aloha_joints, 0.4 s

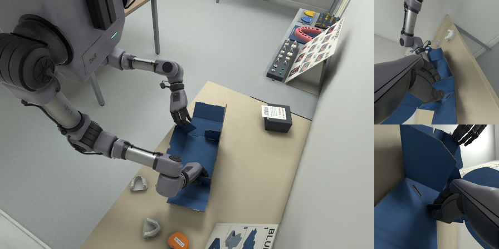R joints -6 -10 92 39 -65 -117, 426 -82 22, 54 9 -84, -5 100 7, 0, tips 13 39 124, 21 51 125, 5 52 125, -11 52 122, -29 51 110. L joints -32 1 126 48 -68 -101, 283 142 99, 47 -12 -88, -6 99 -16, 27, tips 15 -26 125, 22 -68 125, 5 -68 125, -13 -68 122, -33 -69 110. Torso joints 651. Base. Camera 479 -512 944, -16 59 -79, 96 29 3
[-0.551, 0.019, 2.193, 0.840, -1.192, -1.764, 0.28, 0.015, -0.026, 0.125, 0.022, -0.068, 0.125, 0.005, -0.068, 0.125, -0.013, -0.068, 0.122, -0.033, -0.069, 0.110, -0.098, -0.169, 1.606, 0.672, -1.126, -2.036, 0.00, 0.013, 0.039, 0.124, 0.021, 0.051, 0.125, 0.005, 0.052, 0.125, -0.011, 0.052, 0.122, -0.029, 0.051, 0.110, 0.651, 0.000, 0.000, 0.000]

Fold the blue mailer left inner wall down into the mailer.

[-0.586, 0.027, 2.205, 0.856, -1.176, -1.773, 0.36, 0.015, -0.022, 0.125, 0.023, -0.071, 0.125, 0.005, -0.071, 0.125, -0.013, -0.072, 0.122, -0.034, -0.072, 0.109, -0.098, -0.165, 1.595, 0.675, -1.122, -2.034, 0.00, 0.020, 0.059, 0.116, 0.020, 0.043, 0.121, 0.005, 0.045, 0.122, -0.011, 0.050, 0.121, -0.030, 0.049, 0.109, 0.650, 0.000, 0.000, 0.000]
